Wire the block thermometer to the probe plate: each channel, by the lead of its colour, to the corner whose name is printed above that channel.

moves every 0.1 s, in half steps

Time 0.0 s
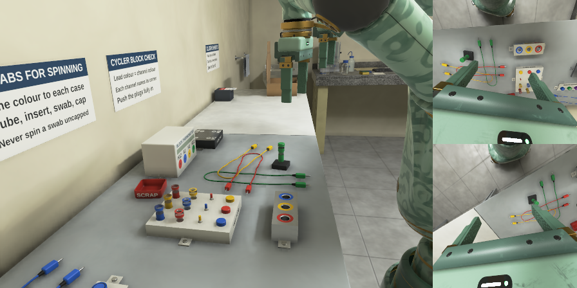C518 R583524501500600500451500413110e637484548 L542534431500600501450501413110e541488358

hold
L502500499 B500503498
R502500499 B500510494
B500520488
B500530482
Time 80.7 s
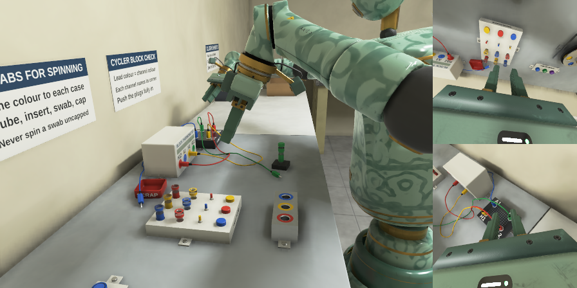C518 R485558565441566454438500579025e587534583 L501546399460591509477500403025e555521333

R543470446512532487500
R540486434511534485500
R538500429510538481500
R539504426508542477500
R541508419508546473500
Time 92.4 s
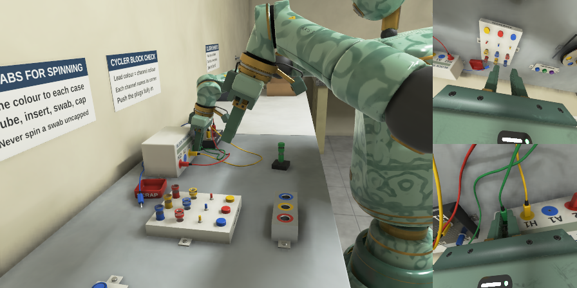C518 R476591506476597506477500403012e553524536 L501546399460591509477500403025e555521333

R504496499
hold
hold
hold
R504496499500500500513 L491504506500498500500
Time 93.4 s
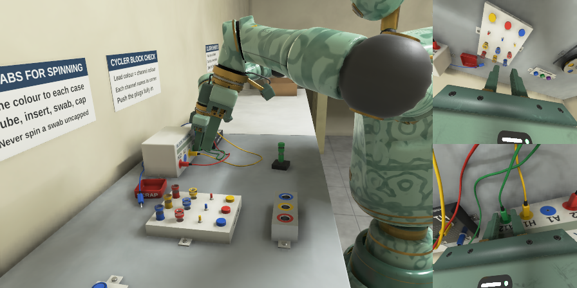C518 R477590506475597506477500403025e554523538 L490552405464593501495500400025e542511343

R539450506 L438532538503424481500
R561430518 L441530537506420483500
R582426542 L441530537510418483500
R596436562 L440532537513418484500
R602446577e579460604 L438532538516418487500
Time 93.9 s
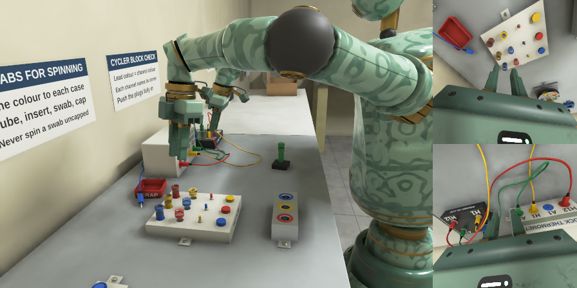C518 R491576512474596506477500403025e564509556 L473561415487599489562499421025e525503367

R605454583 L440532537517418489500
R603458584 L438532538520418492500e464526566
R602460586499504498500 L438534538522418495500e467542558
R599462585500518500500 L438538538521420498500e476544553
R596466582501532502500 L439542535520426501500e479540554
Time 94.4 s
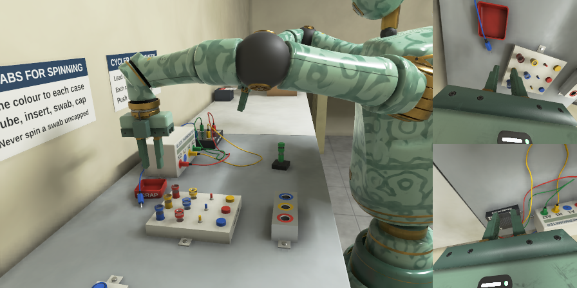C518 R520563537473596507472499404025e590503580 L455572426501600504600499491025e516511385

R592468577501546504500 L443548534517440504500
R586466573505554507500 L449548529513458506500
R586468573507558506500 L466546518508476503500
R586468573507560506500 L482540509503488503500e492540518
R584470574507560506500 L493526505e497524503
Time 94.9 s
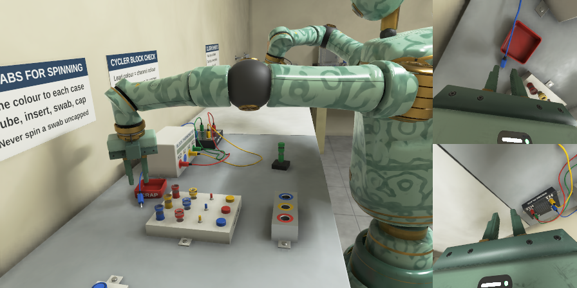C518 R542554557474594523432499427025e614503589 L444584433497599514597500525025e512522396

R582470570508556503500 L498512501
R576472564507544501500
R566476557504532500500
R550480544504518500500e549526508
R536486531502508499500e533526506
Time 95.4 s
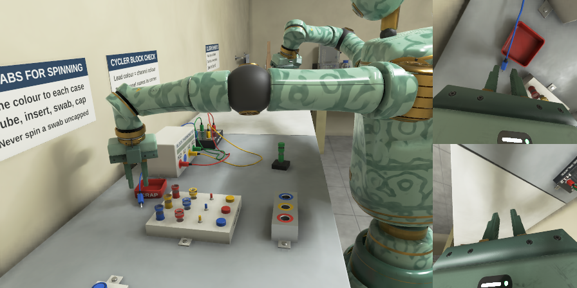C518 R560547573481591536411499455025e631507592 L444586433496599514597500525025e512523396

R522492517502504499500
R510496509
hold
hold
hold
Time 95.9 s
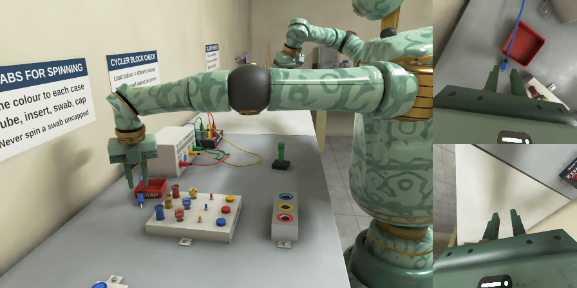C518 R563546576482591537410500456025e634510593 L444586433496599514597500525025e512523396

L500512500502500499500
L501528502
L501536502
L500534500
L500526500
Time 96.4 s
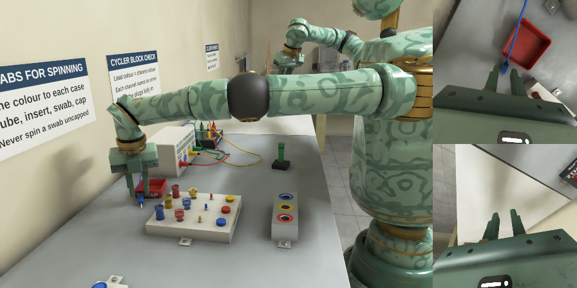C518 R563546576482591537410500456025e634509593 L444593433496599514597500525025e512527398

L501518502
L500510500
hold
L502502499
L502500499500500500475
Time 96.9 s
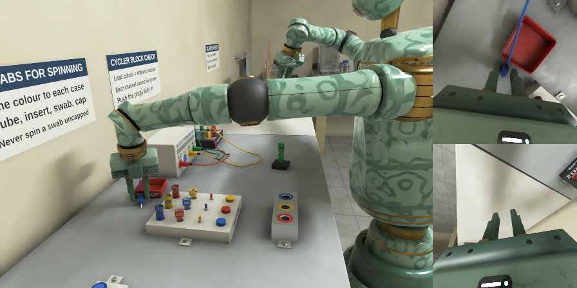C518 R563546576482591537410500456025e634509593 L444596433496599515597500525025e512529398

hold
hold
hold
hold
hold
L501486502
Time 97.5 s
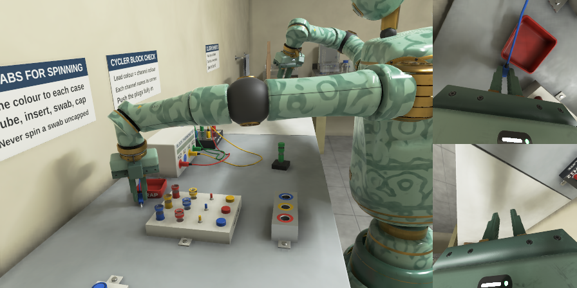C518 R563546576482591537410500456025e634509593 L444596433497599514597500525012e512529398

L501468502
L502434506500502500500
L506404510500504500500
L509380518498508501500
L512372523497514499500
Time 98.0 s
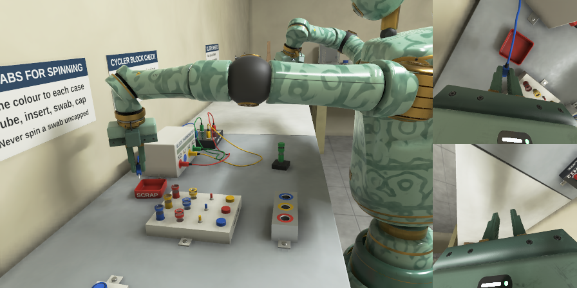C518 R563546575482591537410500456025e634509593 L445573436496599514598501521012e513519397

L516370530496522500500
L521374535493528503500
L524382538492532512500
L525388542496536521500
R502498499 L526396543496540532500
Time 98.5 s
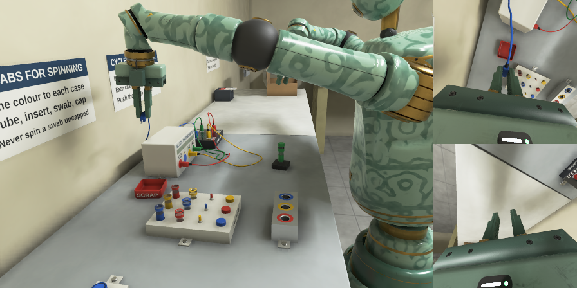C518 R563546576482591537410500456025e634509593 L451541446488599510599512492012e516504402

L529400546496542538500
L537404550497540540500e531438459
L546410550496538538500
L563420548493538537500
L577432547492538533500
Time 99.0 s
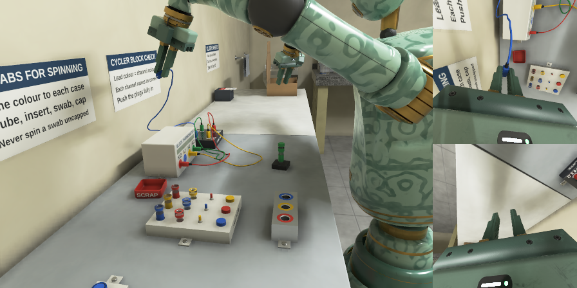C518 R563546576482591537410500456025e634510593 L463518459458589515579544457012e524489392

L596452541488538529500
L609474536485538521500
L618496526481538512500
L618516519476538505500
L614538516472538500500
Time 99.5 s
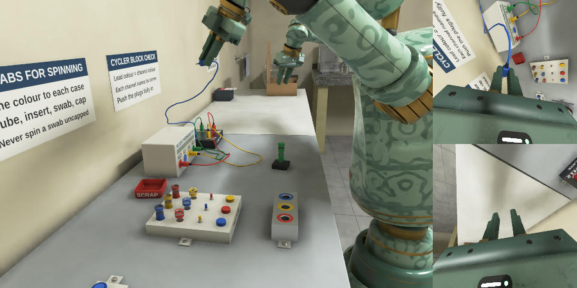C518 R563546576482591537410500456025e634510593 L490514466449584517553546429012e530481386

L606556518470540495500
L582578521468540489500
L556596527464540485500
L523606530462540481500
L497610529464542480500
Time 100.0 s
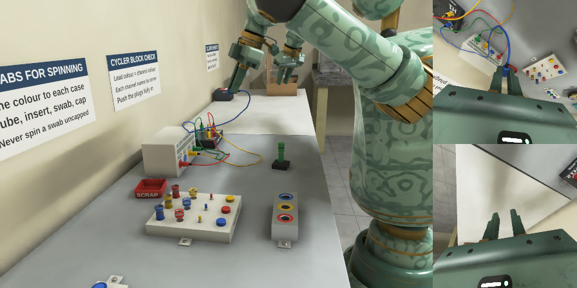C518 R563546576482591537410500456025e634510593 L508536472462592506525517405012e527483396

L474610528471542486500
L461610526480542493500e448598538
Re500500500 L451612528489540500500e451610524
L445614529498534505500
L442612528501526508500
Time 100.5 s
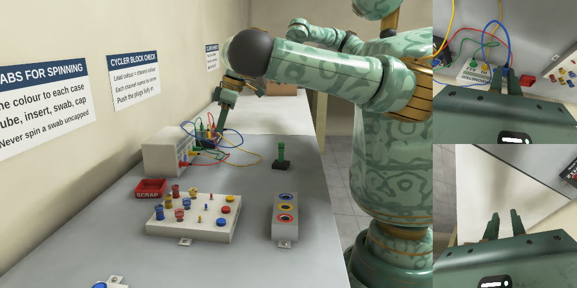C518 R563546576482591537410500456025e634510593 L498566480468595503489499401012e515507406

L440606527502520506500
L441592524501514504500
L443576519501508504500
L453552512501504504500
L466532507
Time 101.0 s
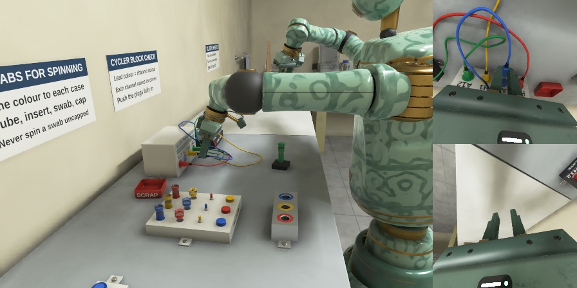C518 R563546576482591537410500456025e634510593 L482589486466594507477499403012e512526411

L480514504
L490504502
L496500500
hold
hold
L500498500
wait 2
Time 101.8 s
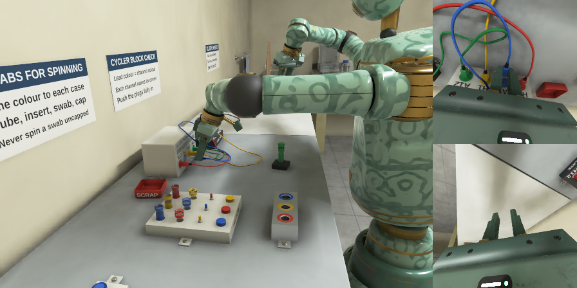C518 R563546576482591537410500456025e634510593 L480590487466594508477500403012e512528412

L493498494
L485496491501502497500
L485498495
L487500501499500498500
L491498504
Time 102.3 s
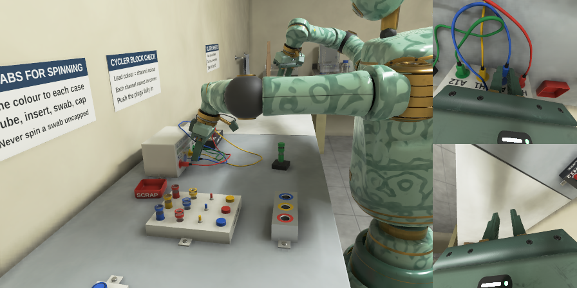C518 R563546576482591537410500456025e634510593 L477590486467594508476500403012e512529411

L490498502
L492498501
L490500502
L490500502
L492498501
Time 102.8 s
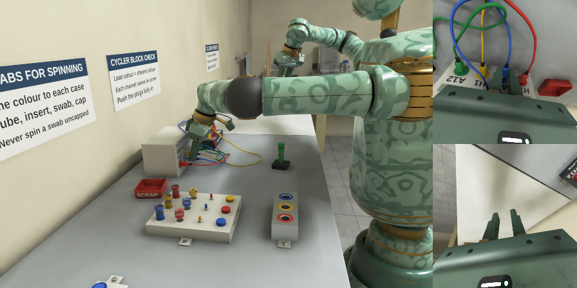C518 R563546576482591537410500456025e634510593 L474590487468594508477500403012e513530413

L494498500
hold
hold
hold
L492498501
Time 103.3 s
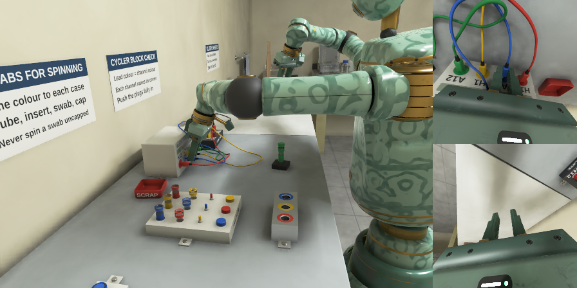C518 R563546576482591537410500456025e634510593 L474590487468594508476500403012e513530413

L484498504501500504500
L480498504
L474498506
L474500506
L478500505
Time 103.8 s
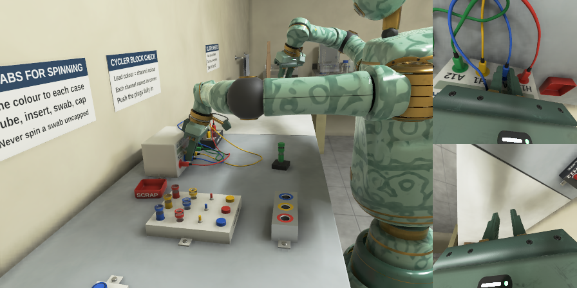C518 R563546575482591537410500456025e634510593 L472590487468595507477500403012e513530415

hold
hold
L486498502
L494498500
L500498500501500504500
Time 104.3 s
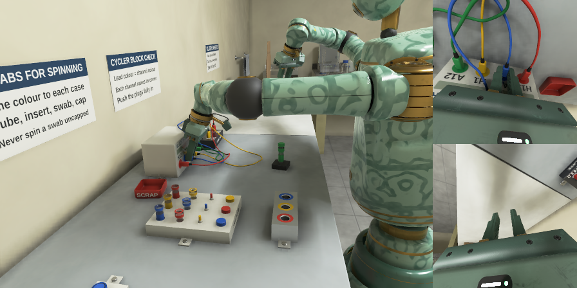C518 R563546576482591537410500456025e634510593 L472590487468594508477500403012e513530414

L502498499
L504498499
hold
hold
L504498500499500498513
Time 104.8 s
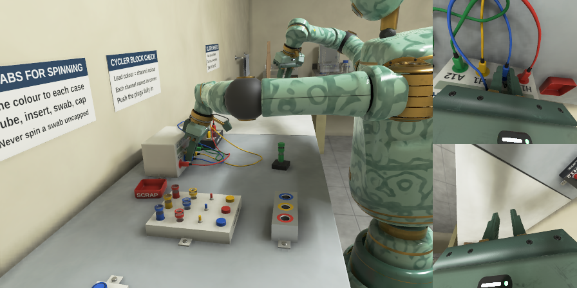C518 R562546576482591537410500456025e634510593 L472590487467594508477500403012e513530414

hold
hold
hold
L501496497500500500515
L506486498
